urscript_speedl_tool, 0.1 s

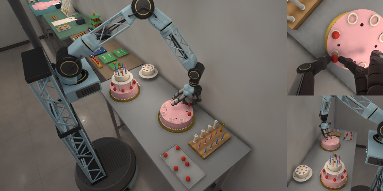R 248 948 886, -4 100 1, -99 -4 16, 19, tips 0 -24 176, 30 113 166, 0 19 178, -30 111 167. Camera 1075, -5 69 72, 100 8 0

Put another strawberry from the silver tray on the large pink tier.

speedl(in_tool([0.014, -0.002, 0.036, 0.00, 0.00, 0.00]), a=5)
rq_move(247)
set_thumb([0.000, 0.000, 0.000])
set_index([0.000, 0.000, 0.000])
set_middle([0.000, 0.000, 0.000])
set_ring([0.000, 0.000, 0.000])
